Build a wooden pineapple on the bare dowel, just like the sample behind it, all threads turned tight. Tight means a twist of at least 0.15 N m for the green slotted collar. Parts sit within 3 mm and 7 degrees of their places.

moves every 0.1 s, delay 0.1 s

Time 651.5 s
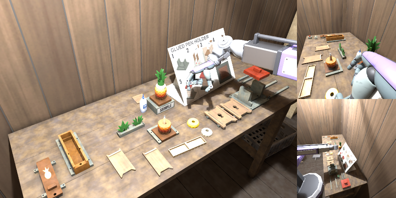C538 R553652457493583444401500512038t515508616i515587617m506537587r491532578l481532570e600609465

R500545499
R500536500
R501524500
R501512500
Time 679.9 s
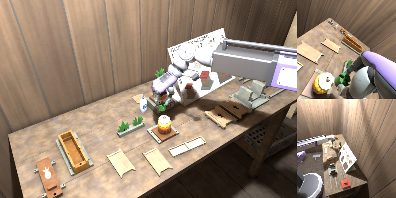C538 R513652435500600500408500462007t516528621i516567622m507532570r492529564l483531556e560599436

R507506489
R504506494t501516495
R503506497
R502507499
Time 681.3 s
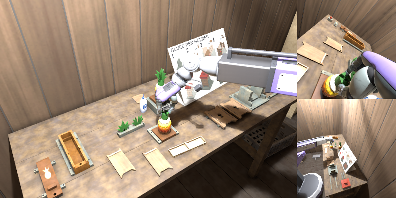C538 R516658430501600500402501478006t515529621i516568623m507532570r492529564l483531556e563604430

R502500500500556501500
R502500500501556501500
R502500499501556500500
R502501499501556499500
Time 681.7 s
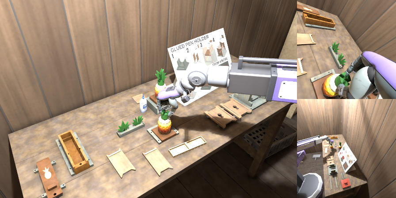C538 R516658430500600499414501551006t516529621i516568623m507532570r492529564l483531556e566604413

R501500500501558499500
R501500500502558499500
R501500500502558499500
R501500500501558499500
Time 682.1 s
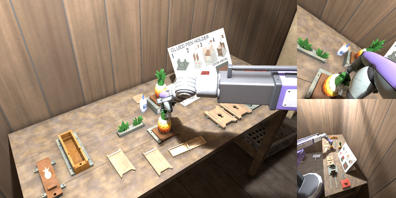C538 R516658430500600499466501594006t516529621i516568623m507532570r492529564l483531556e554604400

R501500500501558499500
R501500499500558499500t500514495
R501500500500559499500
R501500500500559499500
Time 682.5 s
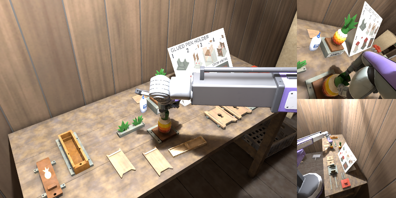C538 R516658429499600500552501586006t516529621i516568623m507532570r492529564l483531556e533604398

R500500500500556498500
R500500500500540498500
R501500500499519499500
hold
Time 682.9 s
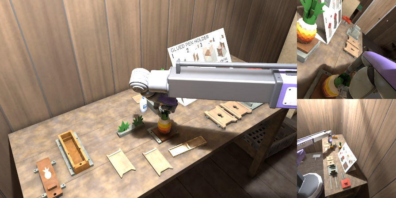C538 R516658430500600501593500537007t515528621i516567622m507532570r492529564l483531556e516605409

hold
hold
R502499501500499500500t501510497i501490498
R502498502500498500500t500502500i500498500r500500499
R502498501500497500500t500499500i500501500r500500501
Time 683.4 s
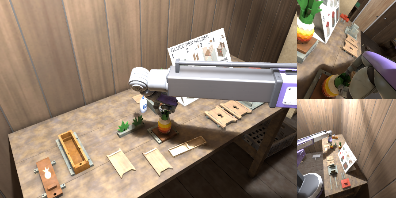C538 R516658430500600500593500537007t515528621i516567622m507532570r492529564l483531556e516605410

R502499501500496500500r499500500
R501499500500492500500t500499500i500501500r500500499
R501499500500484500500i500501500r500500499
R501499500500467500500t500497499i500504500
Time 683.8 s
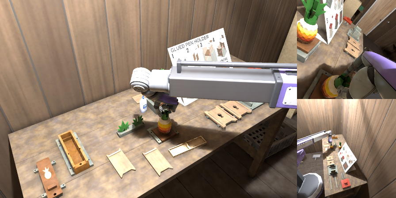C538 R516658430500600500589500545011t515525622i516569623m507532570r492529564l483531556e517605409

R501499500500451501500t500497499i500504500
R502499500501442501500t499497499i500502500
R501499500501440501500
R501499500501439500500i500498500
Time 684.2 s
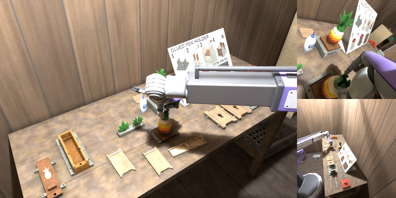C538 R516658430500600499544501590016t515521621i516572623m507532570r493529564l483531556e529604400

R501499500500439501500i500499500m500500503r500500502l500500502
R501498500500439501500t501498501i500502500m500501507r500500505l500499505
R501498500500440502500i500503500r499501509l499501507
R501498500500441502500i500503500m500503511l500500507
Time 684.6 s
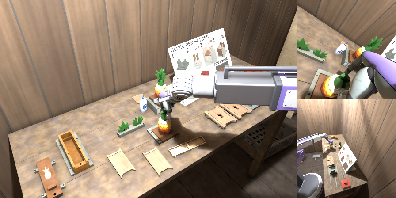C538 R516658430502600499462501593017t515520621i516573623m507532574r493529568l483530559e551604399

R501498501500442502500i499502500r499501506l500502508
R500498501500442502500m500502507r499502505l500502507
R500498501499443502500m499501504r500501503
R501498501499441501500i500501500m499501503r500501502
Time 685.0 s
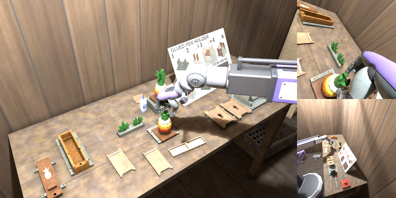C538 R516658430502600500412501547021t515519622i515575623m507535583r491530576l483531567e565604411

R501498501499441501500m500501503l500500502
R500498500498440501500m500501502
R500498500498439501500
R500498500498439501500
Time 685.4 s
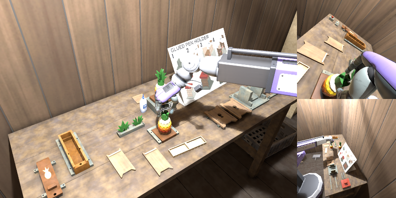C538 R516658430501600501409502459022t515519622i515576623m506536587r491531578l482532570e563604429

R501498500498439500500
R501498501498439500500
R501498501499440499500
R501498500499440499500
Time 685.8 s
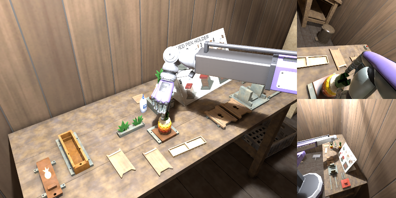C538 R516658430499600501469501405022t515519622i515576623m506536587r491531578l482532570e546604443

R501498500499441499500
R501498500499458499500
R501498500499479499500
R501499499500495499500
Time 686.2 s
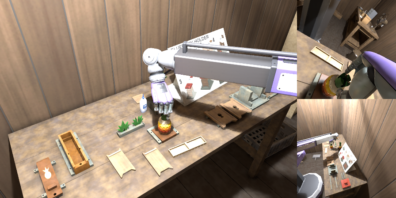C538 R516658430499600500534500406022t515519622i515576623m506536587r491531578l482532570e527605444

R501499500
hold
Rt500502500i500498500
Rt500506500i500494500
Rt500509500i500491500
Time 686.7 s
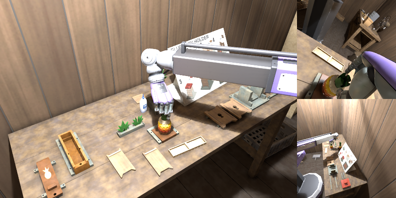C538 R516658430500600500536500407022t515519622i515576623m506536587r491531578l482532570e525605443

Rt500502500i500499500
Rt500506498i500494499m500499498r500499497l501500499
Rt501511497i502489498m500498496r500499496l501499496
Rt501515496i502485497l502499496
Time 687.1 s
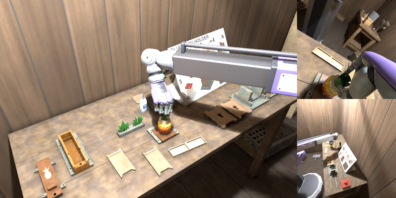C538 R516658430500600500536500407013t515525622i515571623m506536587r491531578l482532570e525605443

Rm500498496r500499496l502499496
Rt501508498i501491499m500498496r500499496l502500496
Rt501504499i500496499m500498496r500499496l501499496
Rm500499496r500499496
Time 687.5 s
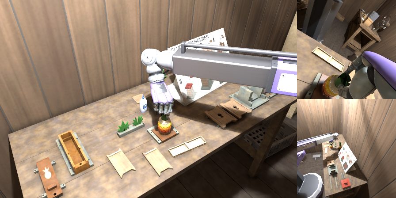C538 R516658430500600500536500407008t515528621i516568623m506534582r492530574l484531564e525605443

Ri500495499m500499496r500499496l500500498
Rr500499496
R501499500500501500500m500500497l500501499
R500499501500518500500
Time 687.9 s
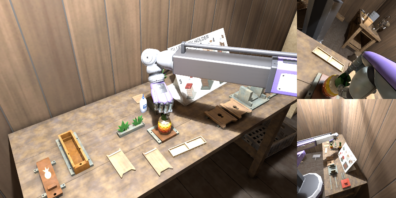C538 R516658430500600500536500407008t515527621i515569622m506532577r492529569l483530560e525605443

R500499501500539500500
R501499500500553500500m500500498r500501498
R502499500500557500500t501506498i501492499m500500497r500500497l500500499
R502499500500558501500t501508498i501491499r500500497
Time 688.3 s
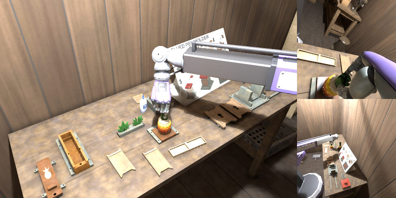C538 R515658430501600500485501401008t515528621i515569623m507533575r492529568l483531560e535605446

R501499500500558501500t501509498i501489499m500500497r500500496l500500498
R501499500500557501500t501511497i501488498
R501499500500557501500t502512496i502486497m500500498r500500497l501500499
R502500500501558501500r500500497
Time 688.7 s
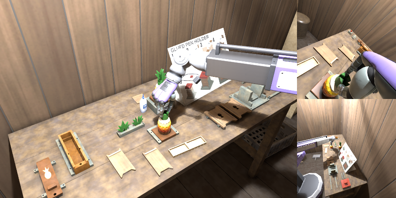C538 R515658430502600499419501441007t515528621i515568623m507533571r492529565l483531557e555604439

R502500500501558501500
R502499499501558501500t501511497
R501499500501558501500
R501499499502558501500
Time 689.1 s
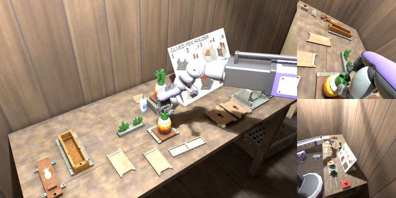C538 R516658430501600498401501516007t516529621i516568623m507533571r492528564l483531557e566604422

R501499499502557500500
R501499500502558500500
R501499500501558500500
R501499500502558500500
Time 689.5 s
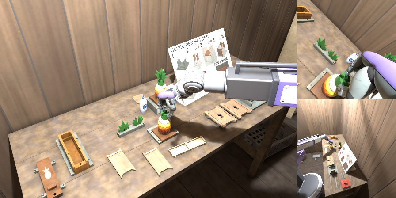C538 R516658430500600499441501581007t516528621i516568623m507533571r492528564l483531557e561604405

R500499500501557499500
R500499500501557499500
R500499501501558499500
R501500500501558499500
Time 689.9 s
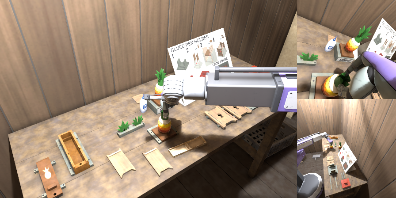C538 R516658430499600499515501599007t516528621i516568623m507533571r492528564l483531557e544604397

R501500500500558499500
R501499500500558499500
R501499501499557498500
R501499500499540498500
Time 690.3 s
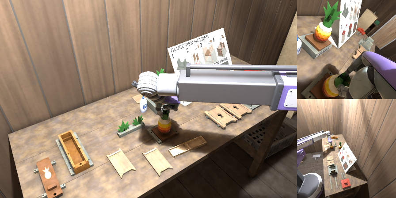C538 R516658430498600501581501559007t516528621i516567623m507533571r492528564l483531557e523605403

R501499501500519498500
R501499500500505499500
hold
Rt502508498i500492499m500500499
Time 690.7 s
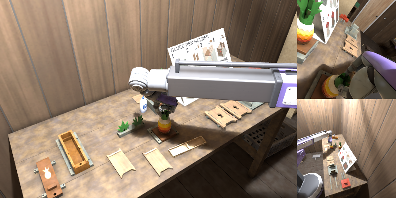C538 R516658430500600501593500536007t515528621i516568623m507533571r492528564l483531557e516605410

Rt501505499i500496499r500500499
R502499500500499500500t500501500i500499500m500500501r500500499
R502500500500498500500t500499500i501500500m500500501r499500500
R502500500500497500500i501500500r499500500
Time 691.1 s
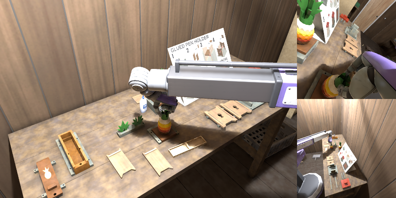C538 R516658430500600500593500537009t515527621i515569623m507532570r493528564l483531557e516605410

R501499500500494500500i500501500r500500499
R501499500500489500500t500500499r500500499
R501499500500480500500t500497500i500504500
R502499500500463500500t499496500i500504500
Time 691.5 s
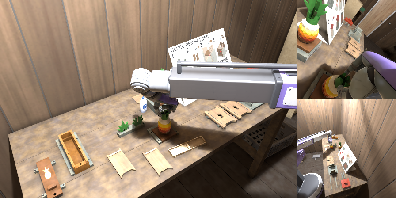C538 R516658430500600500588500547011t516525621i516570623m507532571r492528565l483531557e517605408

R502499501500448500500i500502500
R501499500500440501500
R501499500500439501500i500499500
R501499500501440501500m500500502r500500501l500500502
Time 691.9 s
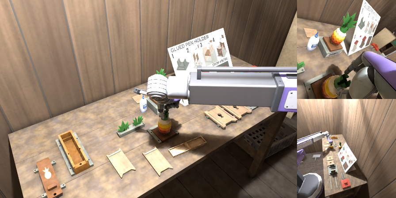C538 R516658430500600499537501593016t515521621i516572623m507532571r492528565l483531557e531605399

R501499501501440501500t500498500i499501500m500501503r500500503l500500506
R501498500500439501500i499503500m500502510r499502509l500499507
R501498500500439502500m500502507l500501509
R501498500500440502500m500501505r499501504l500501505
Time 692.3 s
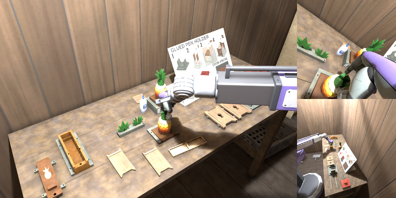C538 R516658430502600499457501590019t515520621i515574623m507533577r492529571l483530562e552604399

R501498500500442502500i500501500m500501506r500501503l500501503
R500498501499443502500r500501503l500501502
R500498501499442502500m499502507l500501502
R500498501499441502500m499501503r500501503l500501502
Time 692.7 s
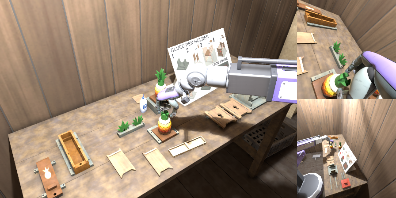C538 R516658430502600500405501532021t515519621i515576623m507535583r492531576l482531567e565604412

R500498500498441501500m500501502l500501504
R500498500498440501500m500501501
R500498500498439501500
R501498501498439501500
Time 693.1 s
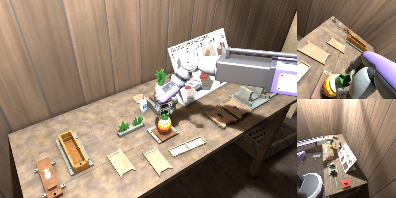C538 R515658430501600501411501454021t515519621i515576623m506536586r492532578l482532570e562604431

R501498500498439500500
R501498500499439499500
R501498500499439499500
R501498500499439499500
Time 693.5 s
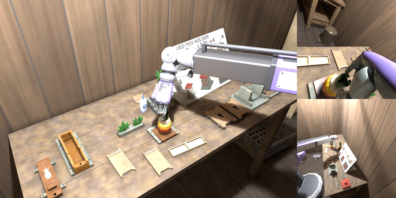C538 R516658429500600501475501403022t515519621i515576623m506536586r492532579l482532570e544605444

R501498500499445499500
R501498500499465499500
R501498500
hold
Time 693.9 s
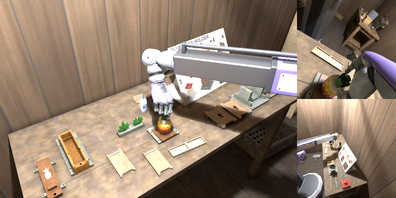C538 R516658430499600500536500407022t515519621i515576623m506536586r492532579l482532570e526605443

hold
Ri500501500
Rt501503500i500497500
Rt501506500i500494500
Rt500509501i500490500
Rt500503500i500497500r500499499
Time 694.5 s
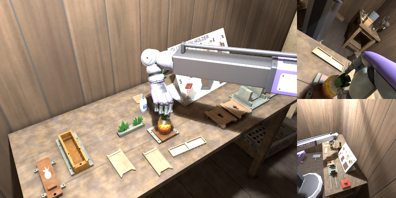C538 R516658429500600500536500407018t515522622i515574623m506536587r492532579l482532570e525605443

Rt501509498i501492499m500499497r500499496l500499498
Rt500502499i500496499m500499500r500500499l500500501
Rt501507498i501491498m500499498r500500497l500500499
Rt501512496i502486497m500498496r500499496l501499497
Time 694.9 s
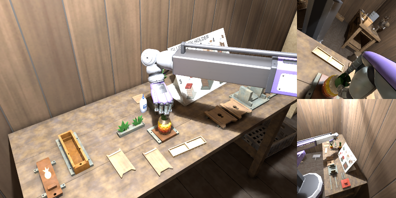C538 R516658429500600500536500407011t515527621i515569623m506536585r492531577l482532569e525605443

Rt501514496i502485497l502499496
Rt501514496m500498496r500499496l502500496
Rm500499496r500499496l502500496
Rm500499496r500499496l501499496
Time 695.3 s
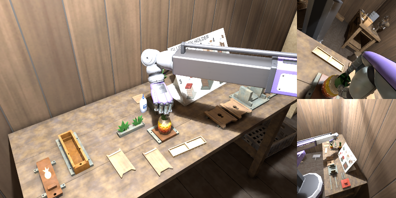C538 R516658429500600500536500407008t515527621i516567623m506534581r492530574l483531566e525605443

Rm500499496r500499496l501499496
R501499500500505500500m501499496r500499496l500499496
R501499500501524500500m501499496r500499496
R501499500501543500500m500499496r500499496l500500498
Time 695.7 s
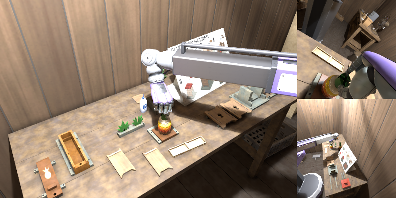C538 R516658430500600500534500406008t515527621i515567623m507533577r492529569l484530560e526605443

R501499500500554500500m500499496r500500496l501501498
R501499500499558501500
R501499500500558501500t503513496m500500497r500500497
R501499500500558501500
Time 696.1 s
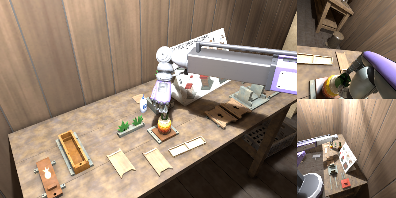C538 R515658430501600500469500405007t514527621i515567623m507532572r492529566l483531557e542605445

R501499500500557501500
R501499500501558501500
R501499500501557501500
R502499501501558501500
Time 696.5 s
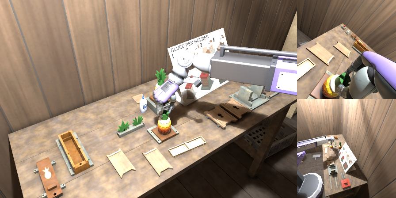C538 R515658430501600499411501455007t515527621i515567623m507532571r493528565l484531557e560605434

R502499501501557501500
R502499500501558501500
R501499500501557500500
R501499500502557500500
